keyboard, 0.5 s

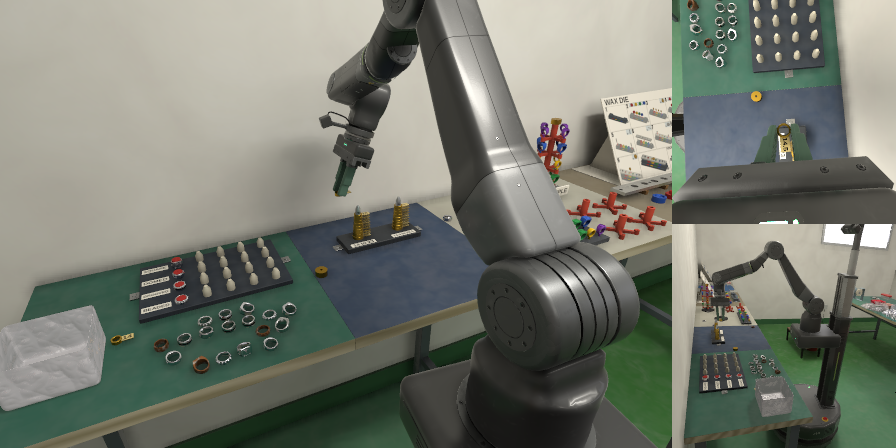R -2 383 909, -33 93 -14, -39 0 92, 19. Base. Camera 1358, -2 47 88, 100 3 0

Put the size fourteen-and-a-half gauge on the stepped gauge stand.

> d103 f14 w57 x19
